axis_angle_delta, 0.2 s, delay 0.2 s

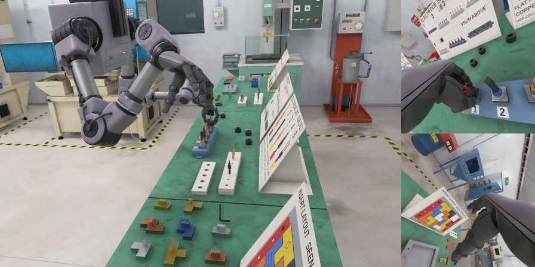R 483 -506 443, 2 -57 -82, 96 -23 19, 96, tips 15 -12 123, 26 105 124, 5 106 125, -16 106 122, -40 102 103. L 371 392 67, 0 1 -100, -88 -48 0, 25, tips 15 -28 124, 22 -69 125, 5 -67 125, -11 -40 60, -27 -38 55. Base. Camera 670 -1210 666, -20 90 -38, 98 19 -6

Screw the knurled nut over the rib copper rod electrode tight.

right position: 0.0 0.0 0.0
left position: -0.1 0.1 0.0; rotation: 0.00 0.00 -1.00 50.0; gripper: 1.0; thumb: 0.2 -1.6 -0.3; index: -0.1 0.8 -0.1; middle: 0.0 0.7 -0.2; ring: 0.0 -0.1 -0.3; little: 0.0 -0.2 -0.3
base: 0.0 0.0 0.0
